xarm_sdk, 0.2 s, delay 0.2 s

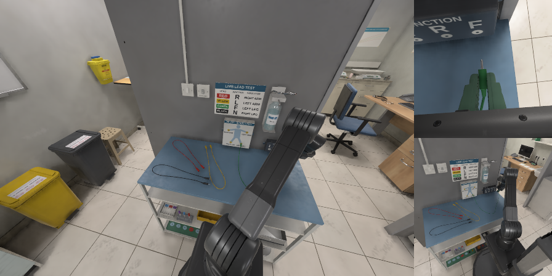R 728 -340 78, 42 2 -91, 4 -100 0, 11. Base. Camera -85 25 737, 76 24 -60, 31 -95 0
arm.set_servo_cartesian([728.0, -339.8, 78.5, 180.0, -24.7, 2.5])
arm.set_gripper_position(83)
base.move(0.0, 0.0, 0.0)

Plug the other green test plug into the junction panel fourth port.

arm.set_servo_cartesian([760.4, -336.9, 58.7, 180.2, -25.0, 4.1])
arm.set_gripper_position(0)
